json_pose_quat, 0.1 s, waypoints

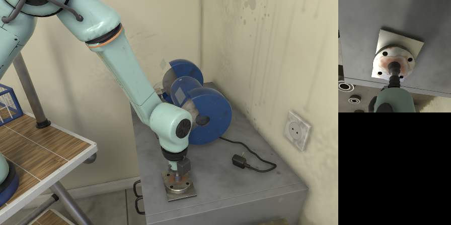R 640 272 23, 1 5 -100, 25 97 5, 0. Camera 911 -131 542, -49 70 -52, 83 55 -6
{"arm": {"position": [0.640, 0.272, 0.023], "rotation": [0.004, 0.126, 0.992, 0.024], "gripper": 0.000}}

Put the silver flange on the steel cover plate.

{"arm": {"position": [0.640, 0.272, 0.021], "rotation": [0.006, 0.126, 0.992, 0.028], "gripper": 0.040}}
